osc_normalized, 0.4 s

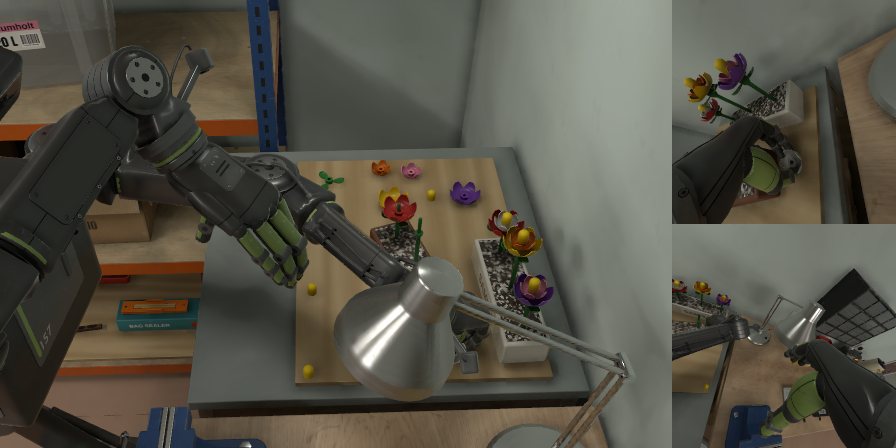R 401 -51 396, 0 1 -100, 97 -25 0, 96, tips 15 -12 123, 21 106 124, 4 106 125, -13 107 122, -28 104 102. L 666 114 34, -9 12 -99, -78 -63 -1, 22, tips 15 -26 124, 24 -65 125, 6 -62 125, -10 -41 61, -21 -40 55. Base. Camera 567 -610 998, -9 71 -70, 99 13 0

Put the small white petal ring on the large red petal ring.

[0.000, 0.000, 0.000, 0.000, 0.000, 0.000, -1.00, 0.000, 0.000, 0.000, 0.000, 0.000, 0.000, 0.000, 0.000, 0.000, 0.000, 0.000, 0.000, 0.000, 0.000, 0.000, 0.005, 0.035, 0.257, -0.001, 0.008, -0.048, 0.85, 0.000, 0.000, 0.000, 0.000, 0.000, 0.000, 0.000, 0.000, 0.000, 0.000, 0.000, 0.000, 0.000, 0.000, 0.000, 0.000, 0.000, 0.000]
